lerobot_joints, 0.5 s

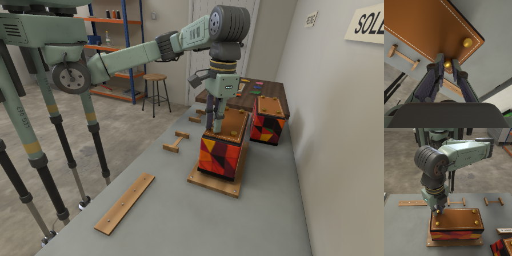R joints -44 105 78 92 75 101 93, 746 -36 969, 0 0 -100, 58 -81 0, 16. Torso joints 617. Base. Camera 804 -490 1209, -23 84 -49, 95 30 6
{"j1.pos": -44.0, "j2.pos": 104.9, "j3.pos": 77.7, "j4.pos": 92.0, "j5.pos": 74.5, "j6.pos": 101.4, "j7.pos": 93.1, "grip.pos": 13, "t1.pos": 616.7, "forward.pos": 0.0, "left.pos": 0.0, "turn_left.pos": 0.0}

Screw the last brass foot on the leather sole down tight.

{"j1.pos": -43.5, "j2.pos": 102.8, "j3.pos": 76.0, "j4.pos": 91.9, "j5.pos": 76.2, "j6.pos": 103.4, "j7.pos": 156.2, "grip.pos": 22, "t1.pos": 617.3, "forward.pos": 0.0, "left.pos": 0.0, "turn_left.pos": 0.0}
